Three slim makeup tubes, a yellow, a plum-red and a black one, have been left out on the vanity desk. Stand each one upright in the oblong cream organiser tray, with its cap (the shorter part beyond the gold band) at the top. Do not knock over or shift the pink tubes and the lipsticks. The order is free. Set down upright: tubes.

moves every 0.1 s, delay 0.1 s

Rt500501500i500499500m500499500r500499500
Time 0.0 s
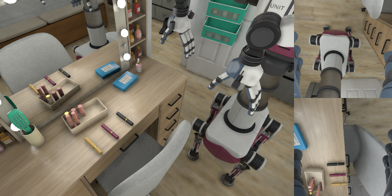C547 R532618431500600500575500434126t500425645i523574647m500574647r477574647e580498415 L571617353500600500425500566126t500576645i523426647m500426647r477426647e641539320

R497499497500502500500t500509500i500491500m500491500r500491500 L502500499
R491499492500504500500t500512500i500488500m500488500r500488500 L504500496
R482498484500508500500t500511500i500489500m500489500r500489500 L509500492
R472496477499513501500t500509499i500490499m500490499r500490499 L513500488
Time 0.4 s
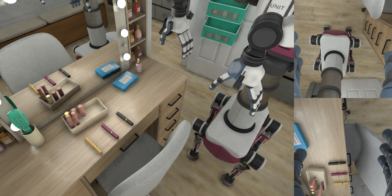C547 R529617429500600500572500431112t500434646i523564647m500564647r477564647e580499413 L572617352500600500425500566126t500576645i523426647m500426647r477426647e641539319

R466495472499517501500t500507499i500489499m500489499r500489499e492516484 L516500486
R464495469499518501500t500506500i500489500m500489500r500489500e487513491 L518500485
R463495469499517501500t500506500i500488500m500488500r500488500e486514491 L518500485
R463494469498517501500t500507500i500487500m500487500r500487500e486517488 L517500485
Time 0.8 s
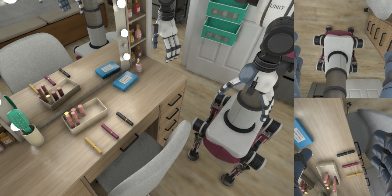C547 R515615417499600499554500416092t500442645i523551647m500551647r477551647e577505407 L579617346500600500425500566126t500576645i523426647m500426647r477426647e648539314

R464494469498518501500t500508500i500488500m500488500r500488500e486520486 L517500485
R464495469499518501500t500509500i500488500m500488500r500488500e486522487 L517500485
R463495470499517501500t500510499i500488500m500488500r500488500 L518500485
R463495470498517501500t500510500i500488500m500488500r500488500 L518500485
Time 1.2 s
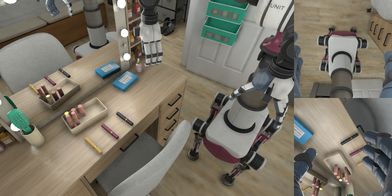C547 R499613404498600499530499405070t500449645i523537647m500537647r477537647e570514401 L587617340500600500425500566126t500576645i523426647m500426647r477426647e656538310

R463494469498518502500t500511500i500489500m500489500r500489500 L517500485
R464495469498518502500t500510500i500495500m500495500r500495500 L517500485
R464495469498517501500t500511500i500496500m500496500r500496500 L517500485
R463495469499517501500t500512500 L517500485
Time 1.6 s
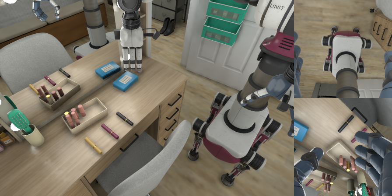C547 R484610391497600498505498400048t500461645i523526647m500526647r477526647e562525398 L594617333500600500425500566126t500576645i523426647m500426647r477426647e665538306

R464495471499517502500t500512500 L516500486
R467496473498516502500t500508498i500495499m500495499r500495499 L515500487
R474496479498512501500t500504500i500499500m500499500r500499500 L513500490
R483498487498508501500t500508498i500497499m500497499r500497499 L508500494
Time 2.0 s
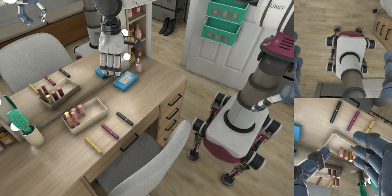C547 R470608379495600498481497402033t500472645i523523646m500523646r477523646e550538399 L601617328500600500425500566126t500576645i523426647m500426647r477426647e673538303

R491499493499504501500t500501500i500502500m500502500r500502500 L504500497
hold
hold
Rt500499501 L500500500
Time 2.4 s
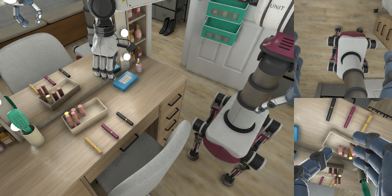C547 R466608376494600498476497403032t500474644i523524646m500524646r477524646e545543402 L602617326500600500425500566126t500576645i523426647m500426647r477426647e676538303

hold
hold
R500502500 L500503500
R499507500e499506500 L500507500e500504501
R499512500e499512500 L500511500e500508501
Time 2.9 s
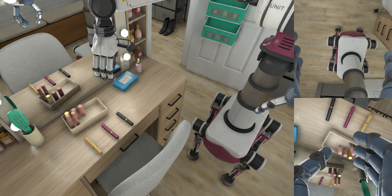C547 R466608376494600497476496403033t500474645i523524646m500524646r477524646e545543402 L602618326500600500425500566126t500576645i523426647m500426647r477426647e675538303

R500516500e500516499 L500515500e500513501
R500519500e501519498 L500519500e499516501
R500524500e500522497 L500524500e498520500
R500528500e500524496 L499528500e497523498
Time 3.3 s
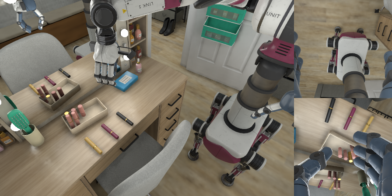C547 R466615376494600497476496403033t500474645i523524646m500524646r477524646e545549401 L602624326500600500425500566126t500576645i523426647m500426647r477426647e675543303

R500531499e500524495 L499530499e497524497
R500529499e500523494 L500528499e497523497
R500524500e500521493 L500524500501500500500e498522496
R500525500501500499500e500521492 L500524500501500499500e497523495
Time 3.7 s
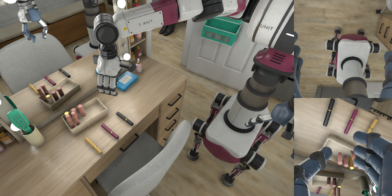C547 R466628376494600497476496403033t500474645i523524646m500524646r477524646e545559399 L602636326500600500425500566126t500576645i523426647m500426647r477426647e674553302

R500526500e499521492 L500524499e497524494
R499525499e500519490 L500525500e497524493
R500524500e501518489 L500524500e497523492
R500521500e501516489 L500520500e497520493
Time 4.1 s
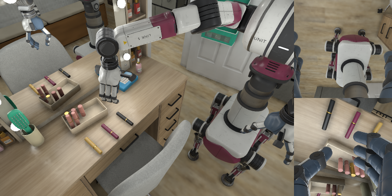C547 R466638376495600498476497403033t500474645i523524646m500524646r477524646e545568396 L602646326501600501425500566126t500576645i523426647m500426647r477426647e673563299

R499522499e500516489 L500521500e496520492
R500525499e500518487 L500524500501500499500e495522491
R500522499e500515488 L499521499e496520491
R500516500501500500500e500512490 L500517499e496517491
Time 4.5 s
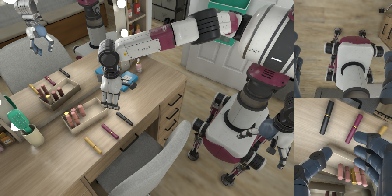C547 R466650376495600498476497403033t500474645i523524646m500524646r477524646e545575391 L602657326502600501425500566126t500576645i523426647m500426647r477426647e671572296

R500517501e499513489 L501517501e496518491
R500520500e499515487 L500519500e495519490
R500523499e499516486 L499521499e494520489
R500520500e499515486 L499520500e494521489
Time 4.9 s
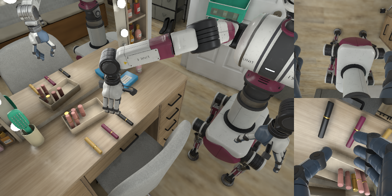C547 R466656376495600499476498403033t500474645i523524646m500524646r477524646e545580386 L602664326502600502425500566126t500576645i523426647m500426647r477426647e669580292

R500517500e499514487 L500518501e495520489
R500516501e499513488 L500517500e495518490
R500517501e498513488 L500516500e495517490
R500518500e498514487 L500518500e494518489
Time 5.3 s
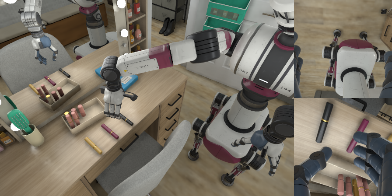C547 R466665376495600499476498403033t500474645i523524646m500524646r477524646e545586380 L602673326502600501425500566126t500576645i523426647m500426647r477426647e667589288

R500519500e499515486 L500520500e494520488
R500518500e499515486 L500519500e494520488
R501516500e499514487 L501517501e494519489
R501515500e499514488 L501517501e494517490
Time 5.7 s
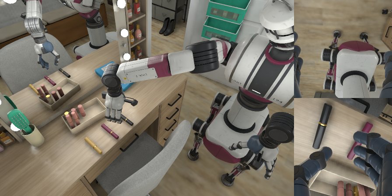C547 R466673376495600499476498403033t500474645i523524646m500524646r477524646e545592374 L602680326501600502425500566126t500576645i523426647m500426647r477426647e664597283

R500513501499500500500e500513489 L500515500499500501500e494515491
R500510501e500512489 L500512500e495514491
R501506501e501509491 L500508500e496511493
R501501500500500501500 L500503500500500500500
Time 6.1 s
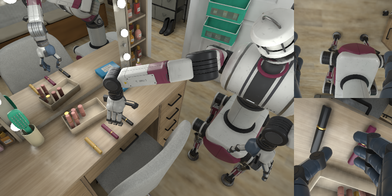C547 R466678376495600498476497403033t500474645i523524646m500524646r477524646e545598370 L602686326500600501425500566126t500576645i523426647m500426647r477426647e662603279

R500497501499500501500 L500499501
hold
R500504500 L500502500500500500500
hold
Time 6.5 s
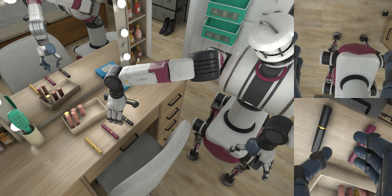C547 R466677377494600497476495403033t500474645i523524646m500524646r477524646e546597369 L602686327500600500425500566126t500576645i523426647m500426647r477426647e661604279

hold
R494500497500503500500
R486503492500506500500
R476504484500509500500
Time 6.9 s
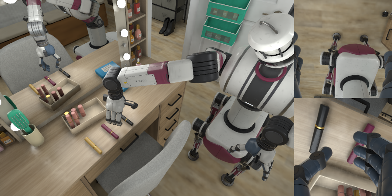C547 R464677375494600497474496404033t500474645i523524646m500524646r477524646e545598369 L603686326500600500425500566126t500576645i523426647m500426647r477426647e662604279

R469503477499512500500
R468503470499513501500
R470505465499513501500
R474506461499513501500
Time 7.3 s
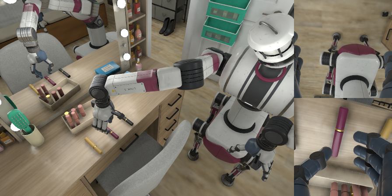C547 R452678365494600498458495410033t500474645i523524646m500524646r477524646e536606370 L602686326500600500425500566126t500576645i523426647m500426647r477426647e662604278

R478507460498513501500
R484509463498513501500
R489509469498513501500
R493508478499510501500 L500501500
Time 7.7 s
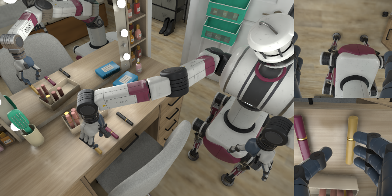C547 R444681349493600499441494419033t500474645i523524646m500524646r477524646e525618373 L602686326500600500425500566126t500576645i523426647m500426647r477426647e662604278

R497506487499506501500
R499503493499503501500
hold
R499501500
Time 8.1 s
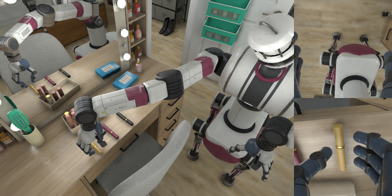C547 R442683344491600499435493424033t500474645i523524646m500524646r477524646e521624375 L602686326500600500425500566126t500576645i523426647m500426647r477426647e661604278

hold
hold
hold
R501508500500500499500t500505500i500497501m500497501r500497501
R502516501501500499500i500496501m500496501r500496501
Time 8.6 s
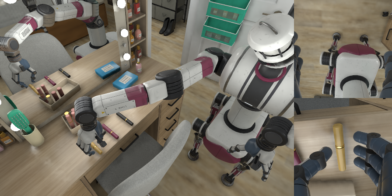C547 R442683344491600498435493425033t500474645i523524646m500524646r477524646e521624375 L602686326500600500425500566126t500576645i523426647m500426647r477426647e661604278

R502520501501500499500t500505500i500496500m500496500r500496500
R502517500t500505500i500494500m500494500r500494500
R501513500t500505500i500494500m500494500r500494500
R501508500t500505500
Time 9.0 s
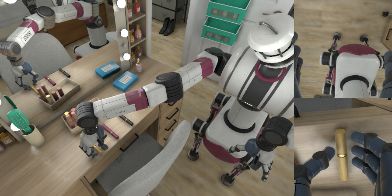C547 R443690344493600499435495425024t500479645i523520647m500520647r477520647e521627374 L602686326500600500425500566126t500576645i523426647m500426647r477426647e661604278

R500504500t500505500i500494500m500494500r500494500
Rt500505500i500494500m500494500r500494500
Rt500501500i500497500m500494500r500499500
Rt500505498i500498499m500498499r500498499
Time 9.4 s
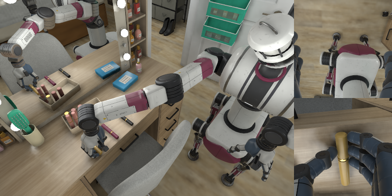C547 R443692344492600499435494424014t500482646i523515647m500514647r477515647e521628374 L602686326500600500425500566126t500576645i523426647m500426647r477426647e661604278

Rt500509496i500497498m500497498r500496498
Rt500513494i500495497m500496497r500494497
Rt500512495m500495498
Ri500494498m500494498r500494498
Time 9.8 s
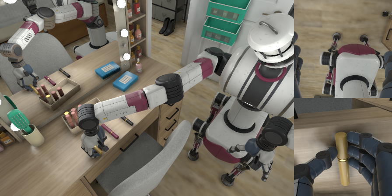C547 R443692345493600499435494425013t500483645i523514647m500514647r477514647e521628374 L602686326500600500425500566126t500576645i523426647m500426647r477426647e661604278

hold
hold
R500496500498502500500
R500491501496504501500
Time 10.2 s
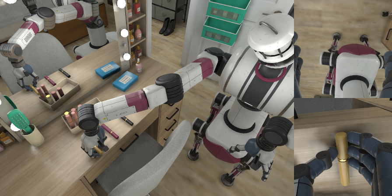C547 R443692345493600499434494425013t500484645i523514647m500514647r477514647e521628374 L602686326500600500425500566126t500576645i523426647m500426647r477426647e661604278

R500484504491508502500
R499480507488511503500e514470496
R497478511486512503500
R496478514486513503500
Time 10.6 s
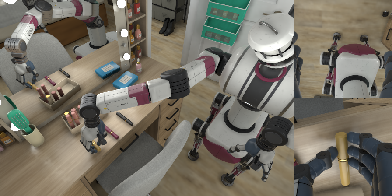C547 R443685346488598486426482435013t500484645i523514647m500514647r477514647e526620372 L602686326500600500425500566126t500576645i523426647m500426647r477426647e661604278

R495479517486513503500
R494479519486513503500
R494480521486513503500
R494482521486513502500
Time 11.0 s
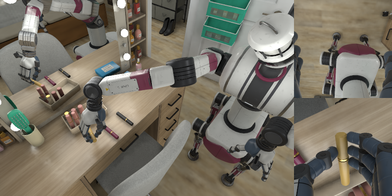C547 R440676353479593469417467456013t500484645i523514647m500514647r477514647e530607374 L602686326500600500425500566126t500576645i523426647m500426647r477426647e661604278

R494484520486513502500
R493485520486512503500
R494486519486512503500
R495487518486513503500
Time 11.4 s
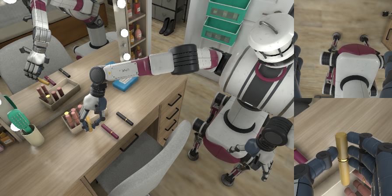C547 R437669362469583455412456480013t500484645i523514647m500514647r477514647e531598378 L602686326500600500425500566126t500576645i523426647m500426647r477426647e661604278

R495489518486513503500
R495491517486513503500e502494502
R495493516486513503500e503506493 Le500502499
R495495515486513503500e501506494
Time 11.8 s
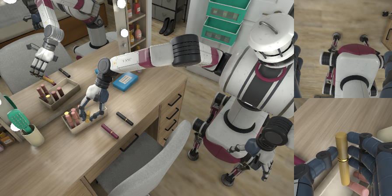C547 R435664369456571446413451507013t500484645i523514647m500514647r477514647e532592382 L602686326500600500425500566126t500576645i523426647m500426647r477426647e661604278

R496494515486513503500e502502497
R496496516486513503500e499506496
R496499513486512503500e499506496
R496501512485512503500
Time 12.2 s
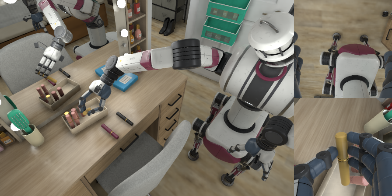C547 R433662375443559442418451530013t500484645i523514647m500514647r477514647e533594380 L602686326500600500425500566126t500576645i523426647m500426647r477426647e661604278

R496499513485513504500
R497499513486513503500
R497502511486513503500
R496503510486513503500
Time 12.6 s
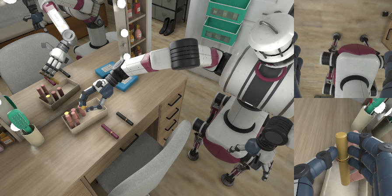C547 R431661380430543443428456555013t500484645i523514647m500514647r477514647e531595381 L602686326500600500425500566126t500576645i523426647m500426647r477426647e661605278

R497501511486513503500
R497501510485513503500
R498502509485513503500e497508497
R497502507486513503500
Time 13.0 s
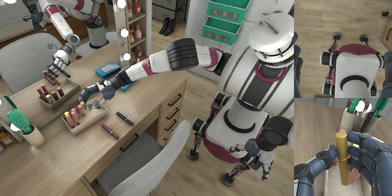C547 R429662385417527451445469577013t500484645i523514647m500514647r477514647e530595381 L602686326500600500425500566126t500576645i523426647m500426647r477426647e661605278

R498501505486513503500
R499501505486513503500
R500505504486513503500
R500509502486512503500
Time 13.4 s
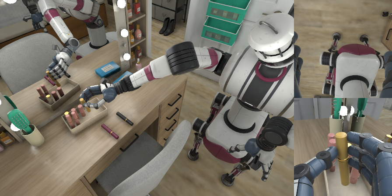C547 R429662388408514464462485591013t500484645i523514647m500514647r477514647e530598379 L602686326500600500425500566126t500576645i523426647m500426647r477426647e661605278

R499514500488510503500
R499519500491508502500
R500520500495505501500e495519493
R500518500
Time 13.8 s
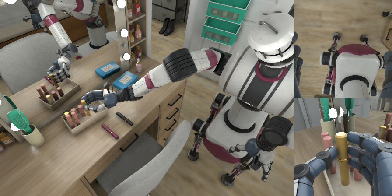C547 R428669389403506475475499597013t500484645i523514647m500514647r477514647e528603377 L602686326500600500425500566126t500576645i523426647m500426647r477426647e661605278

R500513500
R500508500
R501504500
hold
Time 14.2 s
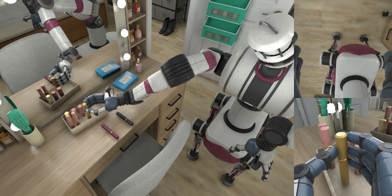C547 R428674389403505476476499597013t500484645i523514647m500514647r477514647e527608376 L602686326500600500425500566126t500576645i523426647m500426647r477426647e661605278

R500501500
hold
hold
hold
R500502500
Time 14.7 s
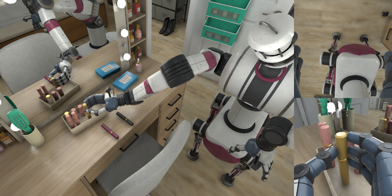C547 R428674389403505476476499597013t500484645i523514647m500514647r477514647e527609376 L602686326500600500425500566126t500576645i523426647m500426647r477426647e661605278

R500504500
R500504499
R500503499
R500502500
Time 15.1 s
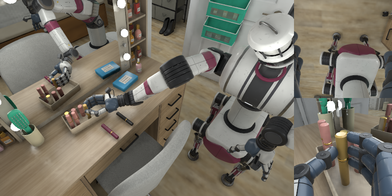C547 R428675388403505476476499597013t500484645i523514647m500514647r477514647e526609376 L602686326500600500425500566126t500576645i523426647m500426647r477426647e661605278

R500503500
R500503500
R500500500
hold
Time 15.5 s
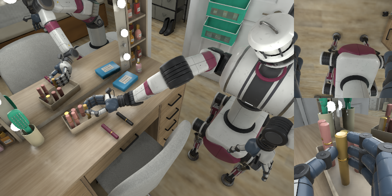C547 R428675388403505476476499597013t500484645i523514647m500514647r477514647e526610376 L602686326500600500425500566126t500576645i523426647m500426647r477426647e661605278

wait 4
Rt500507498i500496499m500496499r500496499
R501501500t500501500i500499500m500499500r500499500
Rt500499500i500501500m500501500r500501500
R502500501t500498500i500503500m500503500r500503500
R503500501502499500500t500497500i500504500m500504500r500504500
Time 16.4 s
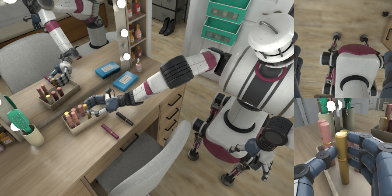C547 R429675388403505476476499597015t500482645i523515647m500515647r477515647e526610376 L602686326500600500425500566126t500576645i523426647m500426647r477426647e661605278

R505499502504496500500t500494500i500507500m500507500r500507500
R509498503508493498500t500492500i500508500m500508500r500508500
R513497504511490497500
R516495503513488497500
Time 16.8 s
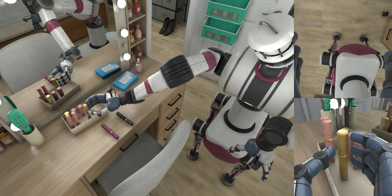C547 R431675389405508471470493595025t500478645i523521647m500521647r477521647e527609376 L602686326500600500425500566126t500576645i523426647m500426647r477426647e661605278

R516496502514487497500
R516496500515486497500
R515497497515486497500e508497495
R512498495515487497500e509497494
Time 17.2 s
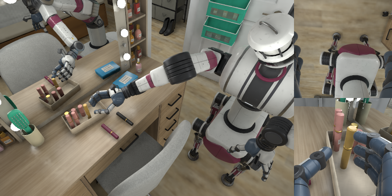C547 R438674390412520457453476585033t500474645i523525647m500524647r477525647e529605376 L602686326500600500425500566126t500576645i523426647m500426647r477426647e661605278

R510499493515487497500e507498496
R508498492514487497500
R507499491514487496500
R507499490515487496500
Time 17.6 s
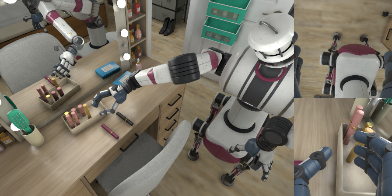C547 R443673387421532448439464570033t500474645i523525647m500524647r477525647e532604374 L602686326500600500425500566126t500576645i523426647m500426647r477426647e661605278

R507499490515487497500
R507499490515487497500
R506499490515487497500
R506498490514487497500e508501494
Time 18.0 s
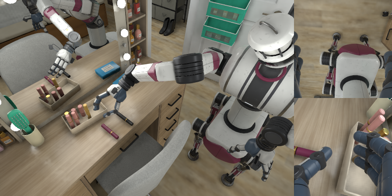C547 R446673382435550442424454545033t500474645i523525647m500524647r477525647e536602372 L602686326500600500425500566126t500576645i523426647m500426647r477426647e661605278

R507498490514487496500
R507499489515487496500
R507499489515487497500
R507500489514486497500
